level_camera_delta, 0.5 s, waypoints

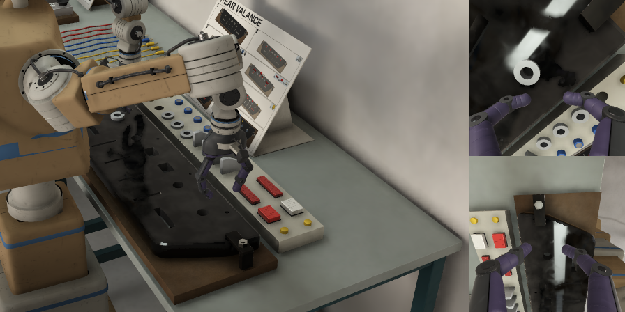R 8 873 1285, 0 100 0, -90 0 -43, 45, tips 0 -32 146, 0 30 146. L -248 973 1813, 0 100 0, 26 0 97, 43, tips 0 30 130, 0 -29 130. Base. Camera 1031, 2 52 85, 100 -4 0

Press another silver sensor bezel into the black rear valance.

R500500500500500500501t500499500i500501500 L590519543501499499499t500499500i500501500 B500501500
